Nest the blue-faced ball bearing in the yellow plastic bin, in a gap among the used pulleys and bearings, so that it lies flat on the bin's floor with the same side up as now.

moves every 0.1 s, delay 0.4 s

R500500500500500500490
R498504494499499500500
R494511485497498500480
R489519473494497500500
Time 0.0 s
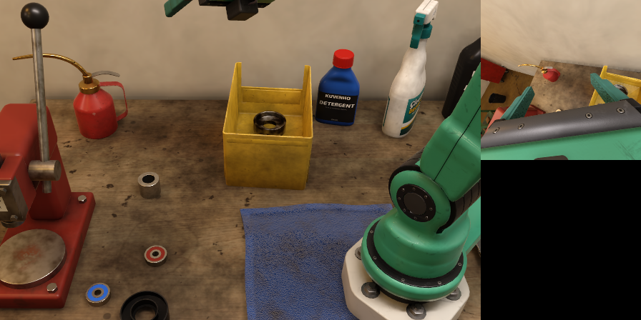C541 R481589440447563557583525550110

R484526462492495501489
R481532451490494502500
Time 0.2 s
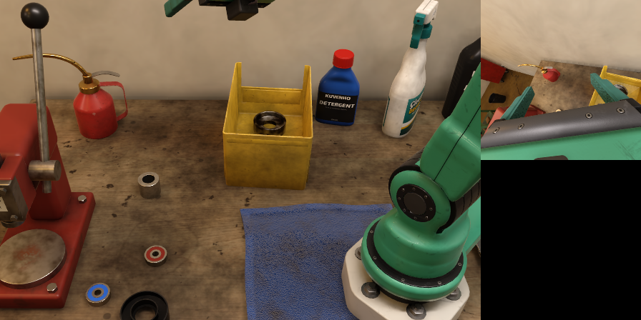C541 R481589440447563557583525550110

R479536444489494503490
R479538439487493502500
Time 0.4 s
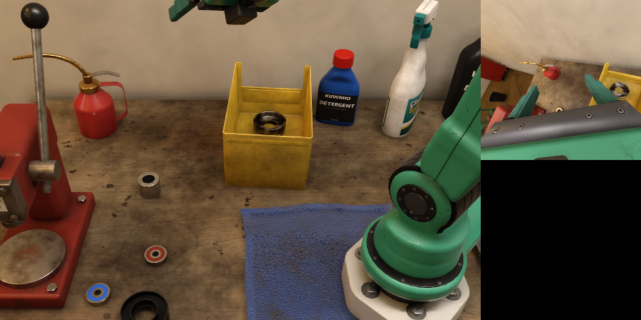C541 R480591437446564555582526550090

R479539437486493501490
R479539435485493498500
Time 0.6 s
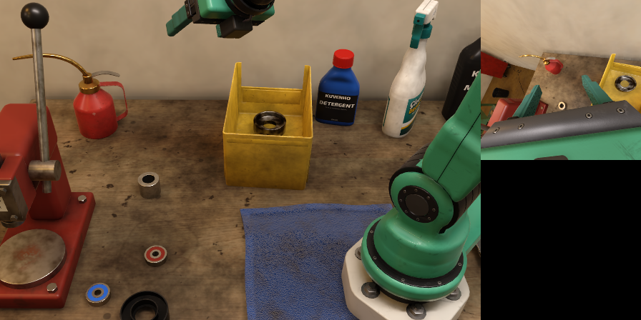C541 R477596431444566551581529551079

R480540434483493494495
R481540435483494490500
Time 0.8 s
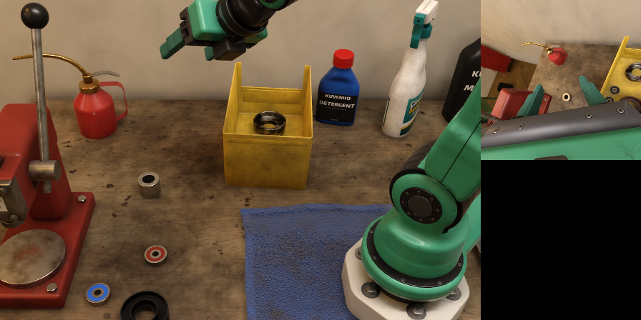C541 R474601423441568545578534552069

R483539438483495486500
R484538442484495482500
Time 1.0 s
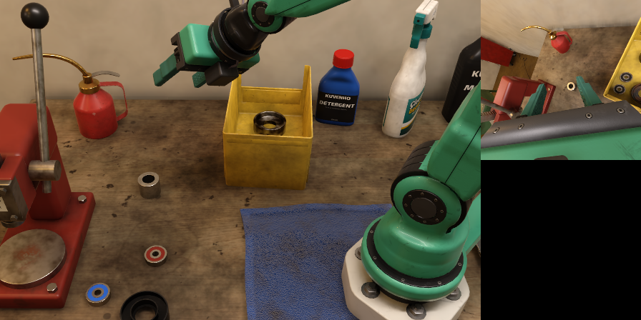C541 R471608413440571537576538552059

R485536445486496479500
R485536448488497478500
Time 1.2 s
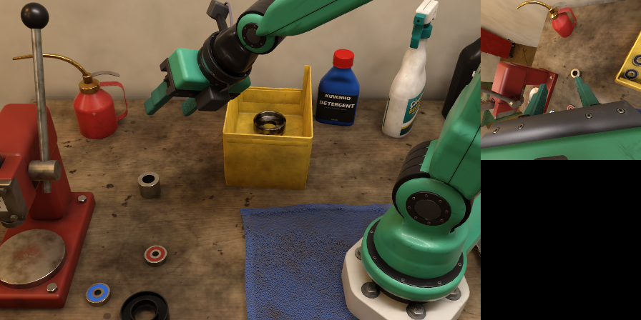C541 R468614403441576528576540551054

R485535450489498477500
R483538451491498477500
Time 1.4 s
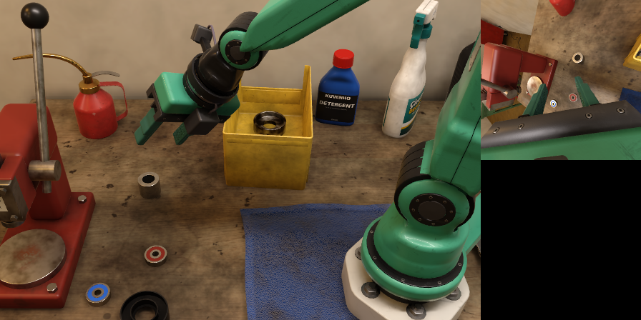C541 R465620393446582519577539550054

R481540451493498476500
R479541454496498480500
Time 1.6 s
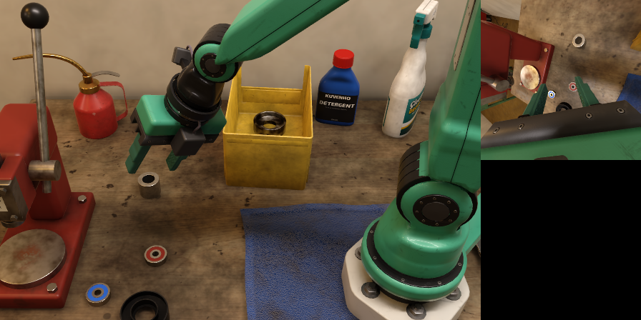C541 R463626385456589512581533549054

R477540459498497485500
R479535467499497491500
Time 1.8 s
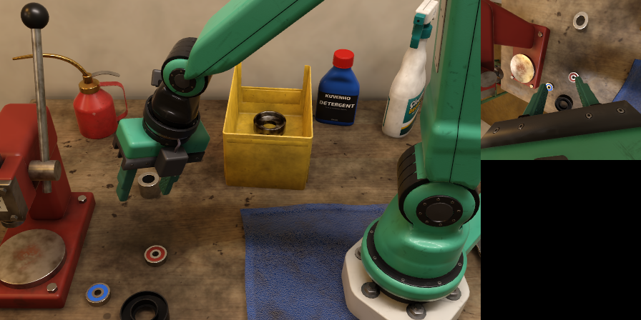C541 R461632377468594506584526548054

R481528475500496495500
R487519484
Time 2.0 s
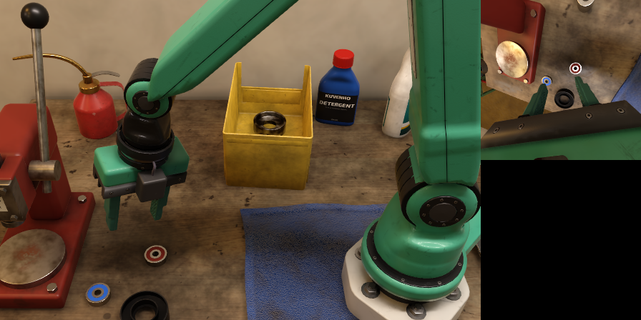C541 R458638370481598502586516548054

R492510491500498500500
hold
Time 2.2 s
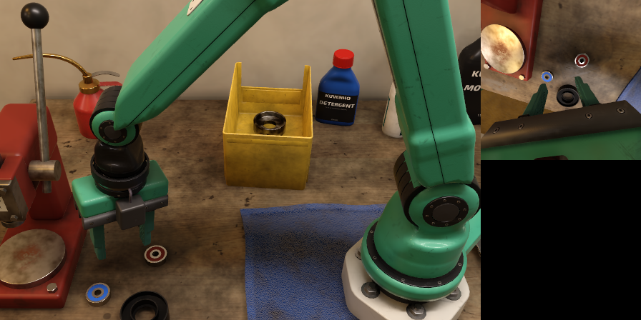C541 R454645364489599500586510549054

hold
hold
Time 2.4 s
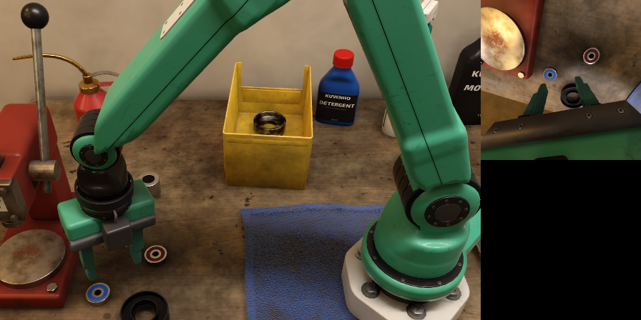C541 R451649360492600500586507551054

R499501500
R497507500
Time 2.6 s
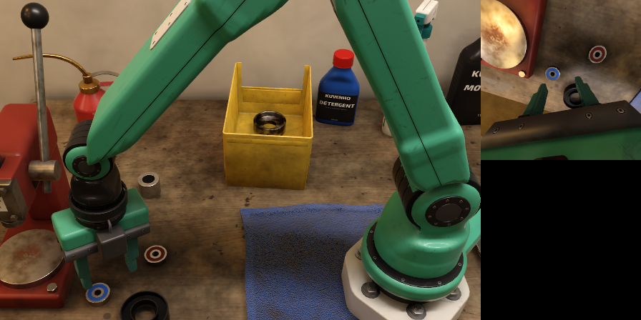C541 R450651358492600500585507552054

R493514500
R490521500
R489524500
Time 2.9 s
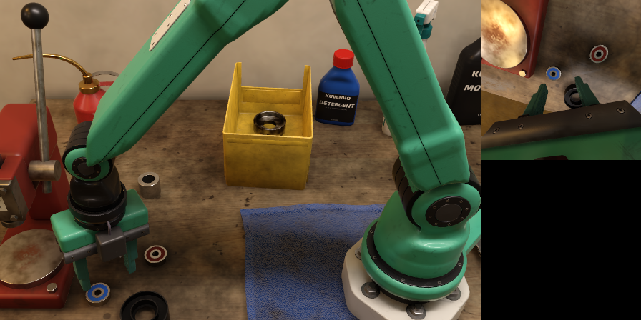C541 R450651358491600500585507552054

R490522500
R491518500
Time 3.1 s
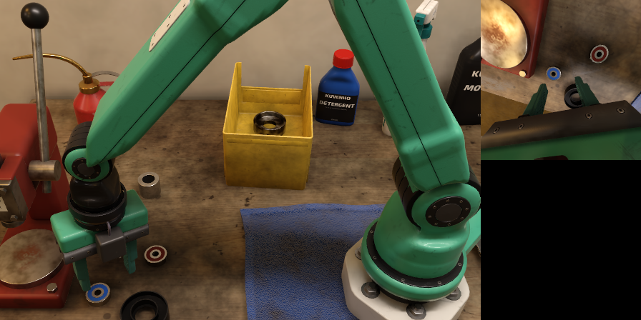C541 R449651358491600500585507552054

R494513500
R496510500
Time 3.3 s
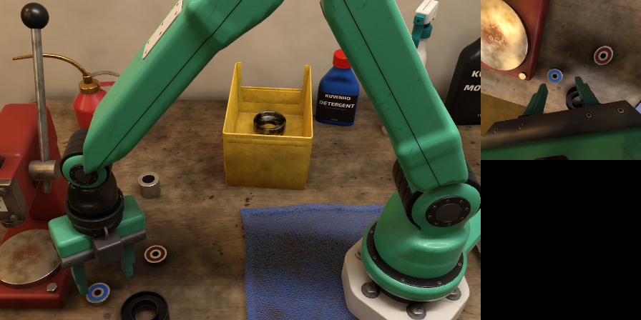C541 R448654358491600500585508552054

hold
R498503500
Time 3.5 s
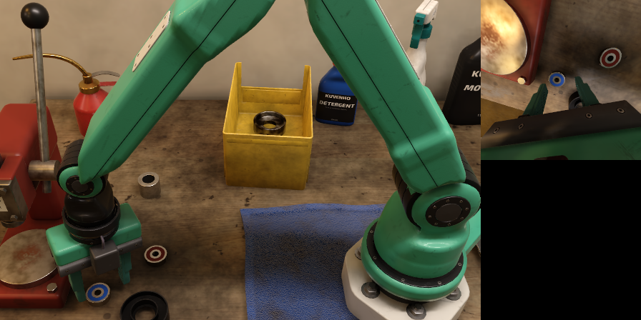C541 R446658358491600500585507552054

hold
hold
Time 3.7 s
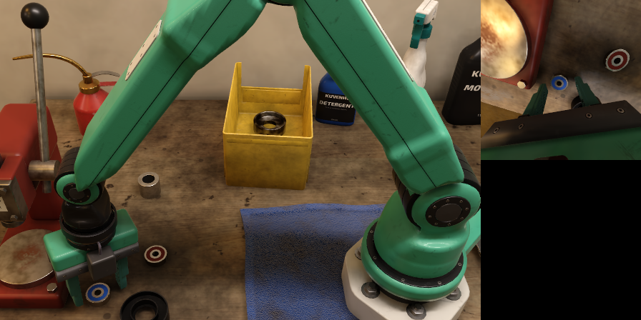C541 R445661358492600500585507552054

hold
R500500500500500500460
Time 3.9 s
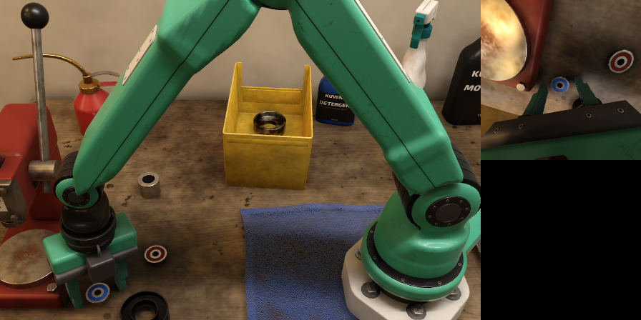C541 R445662358491600500585507552054

R500500500500500500460
R500500500500500500460
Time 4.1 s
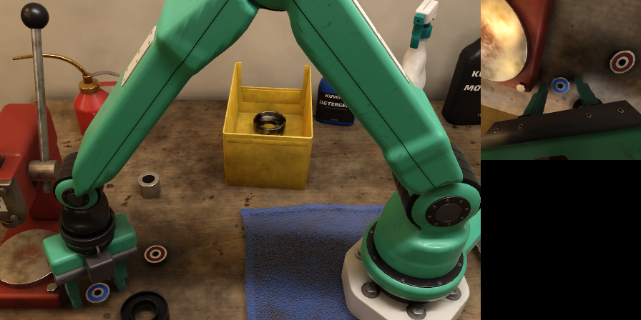C541 R444662358491600500585508552054

R500500500500500500460
R500500500500500500490
R500500500500500500490
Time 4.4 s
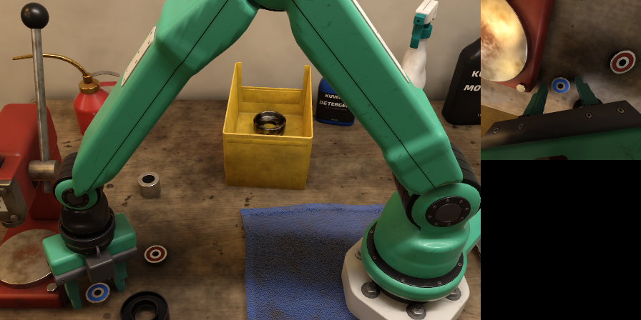C541 R444662358491600500585508552054

R500500500500500500490
hold
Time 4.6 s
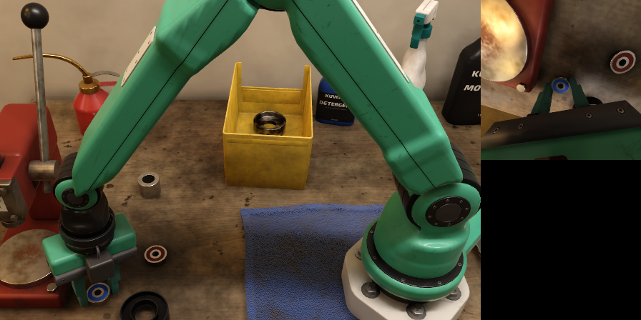C541 R444662358491600500585508552034

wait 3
R503495500
R506489501
R510480505500501500500
R514472509500502500500
R519464517500504502500
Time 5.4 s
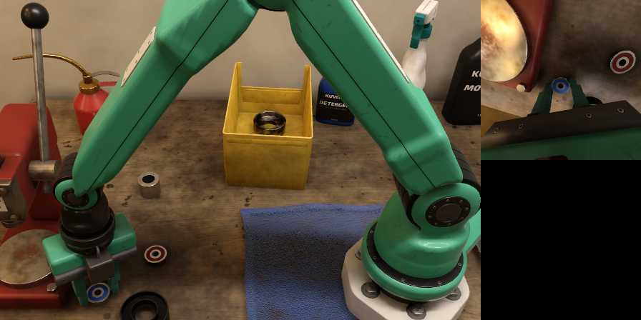C541 R444662358491600500585508552034

R523459525500506505500
R526456534500509509500
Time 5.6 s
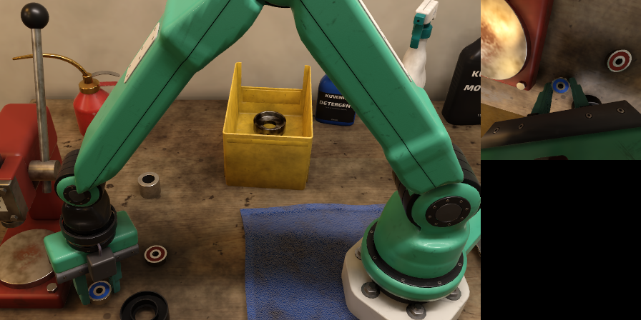C541 R445660358491600500585508552034

R527456540501511513500
R527458544502512516500
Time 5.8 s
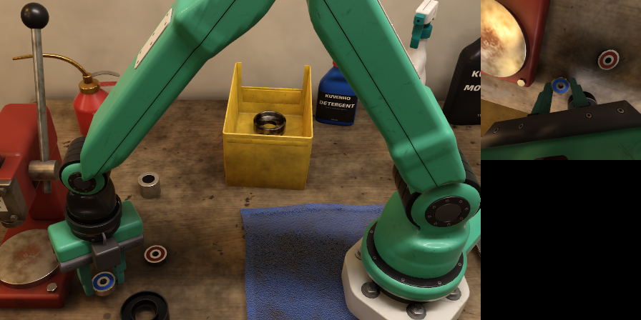C541 R448656360491600500586508551034

R527461547503513518500
R527464549504514518500
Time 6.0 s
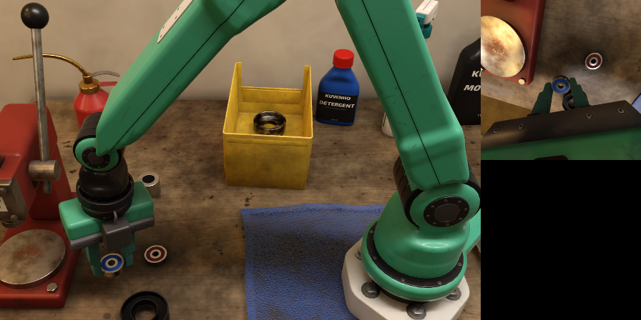C541 R451649364488599500587510548034

R527466552505515517500
R529467555505517514500
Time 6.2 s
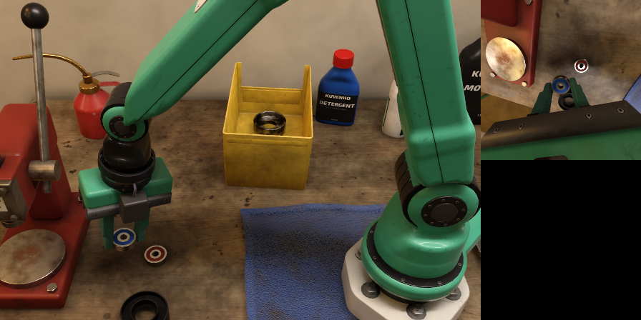C541 R456642370480598502589517542034

R531469558505518511500
R534472559503519506500
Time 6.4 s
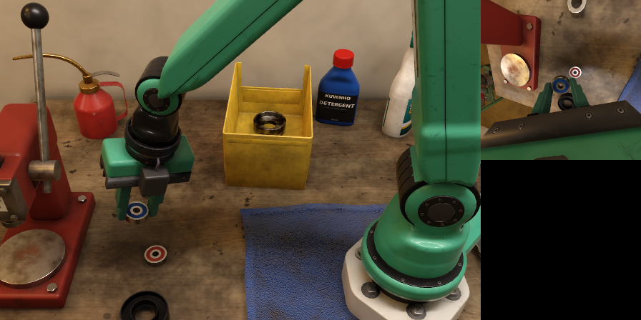C541 R460635377471595505590526536034

R535475560502520501500
R537479560499520496500
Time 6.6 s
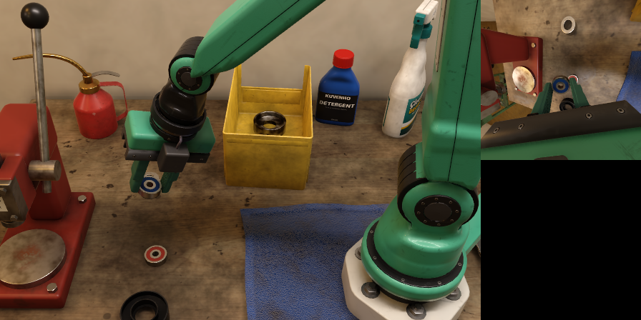C541 R464630385462592510590533529034

R539482559496520492500
R539486555493519489500
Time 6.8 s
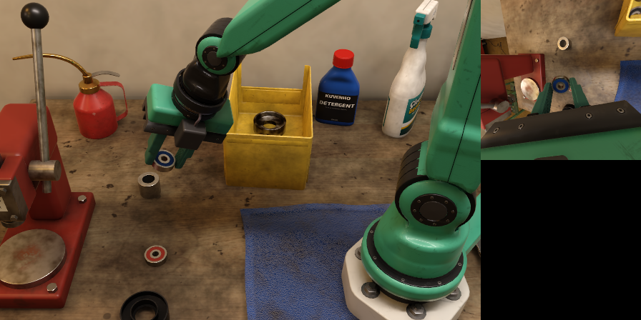C541 R469625394458589516590538521034

R539490552491518487500
R539494549489517486500
